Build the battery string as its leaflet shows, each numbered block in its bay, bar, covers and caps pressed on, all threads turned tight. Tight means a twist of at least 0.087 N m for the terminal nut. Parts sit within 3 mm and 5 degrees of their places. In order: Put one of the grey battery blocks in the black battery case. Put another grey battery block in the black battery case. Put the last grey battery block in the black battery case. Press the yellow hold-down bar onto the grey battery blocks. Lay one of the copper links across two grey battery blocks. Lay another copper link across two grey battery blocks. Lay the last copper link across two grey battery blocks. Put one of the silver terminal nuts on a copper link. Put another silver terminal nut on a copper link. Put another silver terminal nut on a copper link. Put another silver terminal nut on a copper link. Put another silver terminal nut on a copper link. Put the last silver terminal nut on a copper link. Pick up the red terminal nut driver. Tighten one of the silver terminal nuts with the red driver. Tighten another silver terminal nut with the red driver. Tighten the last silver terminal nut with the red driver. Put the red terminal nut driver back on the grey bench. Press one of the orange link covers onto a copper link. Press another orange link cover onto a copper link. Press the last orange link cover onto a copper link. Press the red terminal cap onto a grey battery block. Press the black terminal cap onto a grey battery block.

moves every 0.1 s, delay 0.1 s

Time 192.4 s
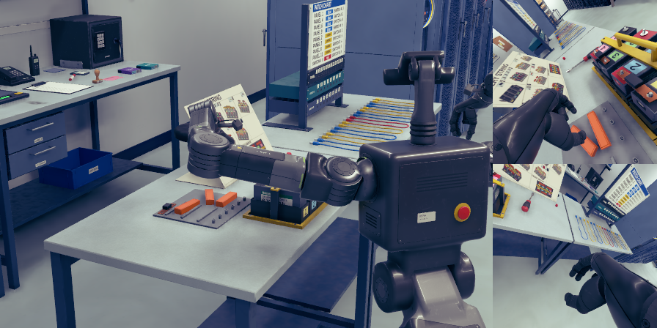C518 R673643768500600500453500588032t515524624i524571626m506570625r490540566l478539560e740635709 L482665746500600501458501409024t515480625i515426625m506456574r490459566l479461559e477623650

L445515480
L446515480499498500500e500505498
L447514480e500503501
L450512481500498501500e500503506
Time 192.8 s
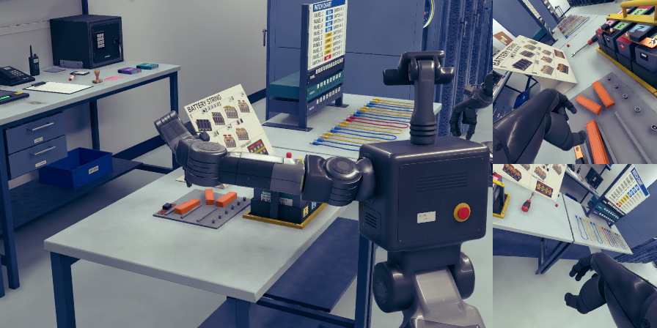C518 R673643768500600500453500588032t515524624i524571626m506570625r490540566l478539560e740635709 L458672738501600501460501408024t515480625i515426625m506456574r490459566l479461559e476628646

L456511484
L467509488
L481505493500499500500
L492501497
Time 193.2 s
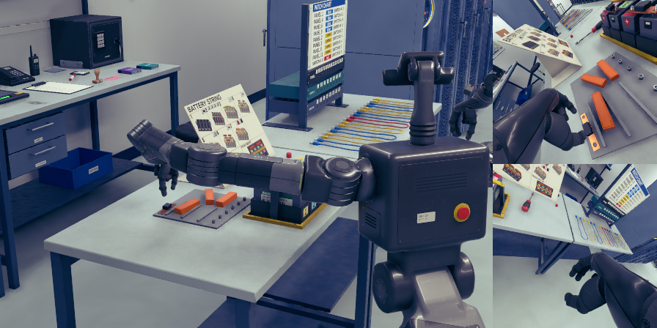C518 R673643768500600500453500588032t515524624i524571626m506570625r490540566l478539560e740635709 L441677732501600501462501408024t515480625i515426625m506456574r490459566l479461559e476629650

hold
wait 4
L501499500
hold
hold
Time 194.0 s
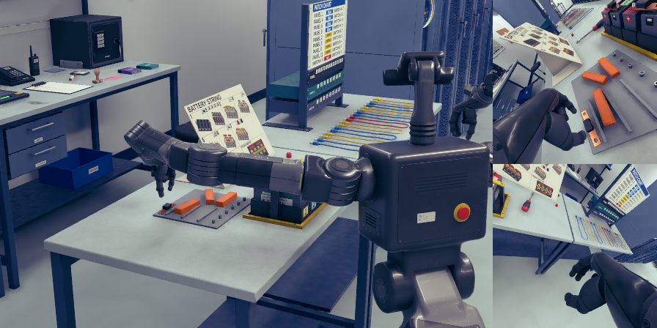C518 R673643768500600500453500588032t515524624i524571626m506570625r490540566l478539560e740635709 L440677731501600501462501407024t515480625i515426625m506456574r490459566l479461559e476630651

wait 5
L501508500
L501517500499500501500
L501520500
L501517500
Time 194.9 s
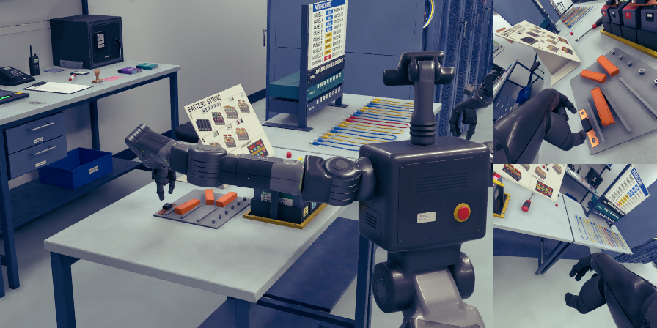C518 R673643768500600500453500588032t515524624i524571626m506570625r490540566l478539560e740635709 L440680731500600500462500407024t515480625i515426625m506456574r490459566l479461559e476631651

L501515500
L501513500
L501508500
hold
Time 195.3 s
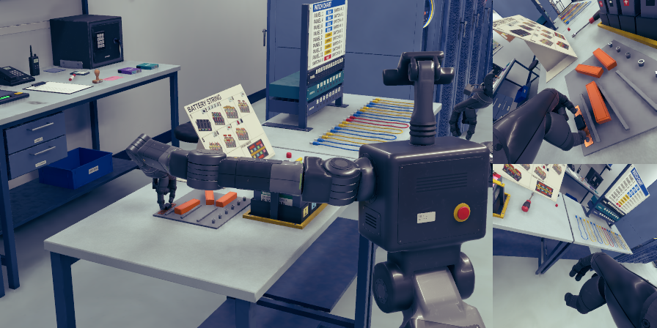C518 R673643768500600500453500588032t515524624i524571626m506570625r490540566l478539560e740635709 L441687731500600500462500407024t515480625i515426625m506456574r490459566l479461559e476633651

hold
Lt500497500i500502500
Lt500495500i500504500
Lt500495500
Lt500494500i500505500
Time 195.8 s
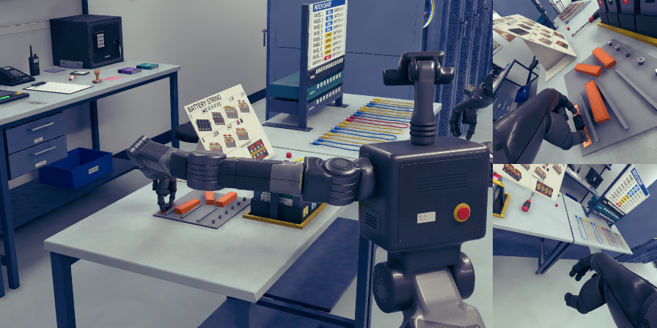C518 R673643768500600500453500588032t515524624i524571626m506570625r490540566l478539560e740635709 L441688731500600500462500407020t515478625i515428625m506456574r490459566l479461559e476633651

Lt500495500i500505500
Lt500495500i500505500
Lt500494500i500505500
Lt500498499i500501500
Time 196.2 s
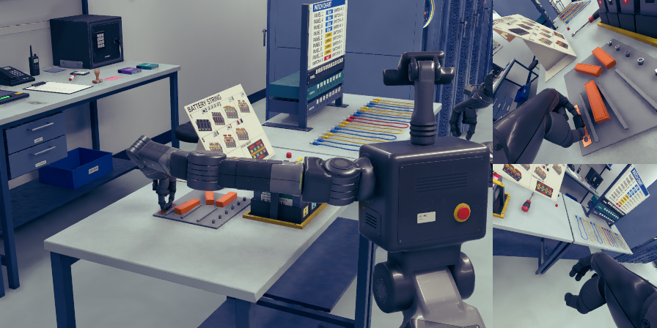C518 R673643768500600500453500588032t515524624i524571626m506570625r490540566l478539560e740635709 L441688731500600500462500407014t515474625i515433626m506456574r490459566l479461559e476633651

Lt501490497i501508498m500500499r500500499l500500499
Lt502482495i503516495m500500497r500500497l501500497
Lt502477493i503521493
Lm500500497r500500497l501499497
Lm500500497r500500497l501499497
Lt502478493m500500497
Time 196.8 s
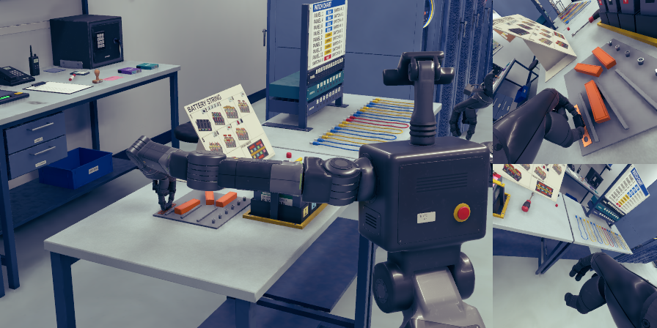C518 R673643768500600500453500588032t515524624i524571626m506570625r490540566l478539560e740635709 L441688731500600500462500407012t515472624i515435625m506456571r490459563l479461556e476633651

Lm500500497r500500497l500500498
L500498500
L500487500m500500497r500499497l500500498
L503473501e501489497
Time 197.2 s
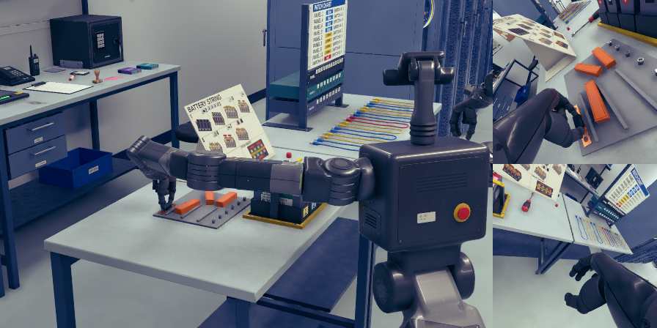C518 R673643768500600500453500588032t515524624i524571626m506570625r490540566l478539560e740635709 L441688731500600500462500407011t515472624i515435625m506456568r490459559l479460554e476633651

L518466501m500500497r500499498l500499498
L535466501
L549471501m500499498r499499499l500499499
L558474503500501500500
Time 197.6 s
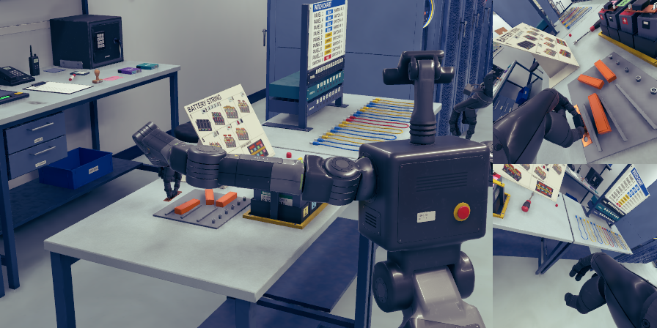C518 R673643768500600500453500588032t515524624i524571626m506570625r490540566l478539560e740635708 L448677732500600500462500407011t515472624i515435625m506456564r490458557l479459551e476630645

L562477504
L563478504500502499500
L563478503e502495494
L561479503e501493498
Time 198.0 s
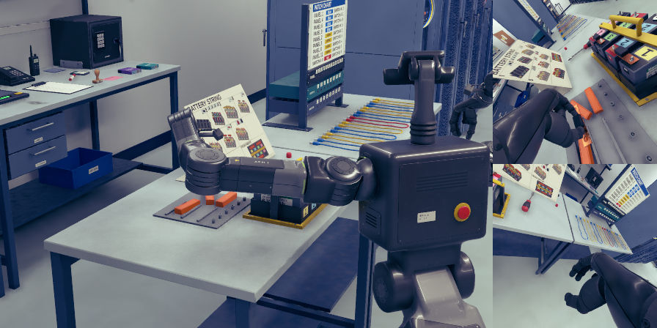C518 R673643768500600500453500588032t515524624i524571626m506570625r490540566l478539560e740635708 L473666733499600500461500408012t515472624i515435625m506455563r490458557l478459551e476630637

L562479503500501499500e501491503
L562479504e501488508
L562478504500501500500e502484514
L561479503500502500500e503481517
